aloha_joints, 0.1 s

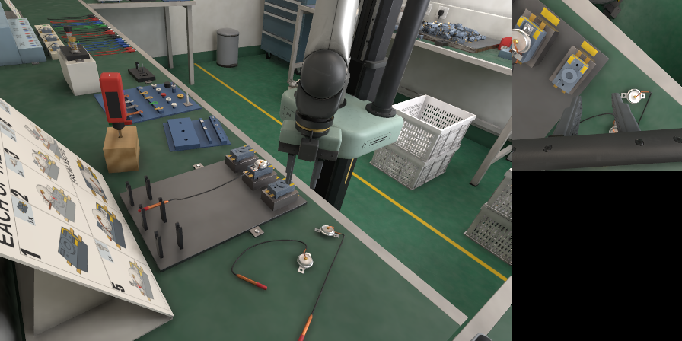R joints -37 24 4 120 -3 35 -1, 368 280 100, 0 0 -100, -69 72 0, 39. Torso joints 464. Base. Camera 772 632 503, -50 -63 -60, -82 57 8
[-0.640, 0.427, 0.076, 2.096, -0.049, 0.618, -0.016, 0.36, 0.464, 0.000, 0.000, 0.000]

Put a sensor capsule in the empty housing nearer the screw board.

[-0.626, 0.444, 0.114, 2.077, -0.078, 0.623, -0.120, 0.36, 0.464, 0.000, 0.000, 0.000]
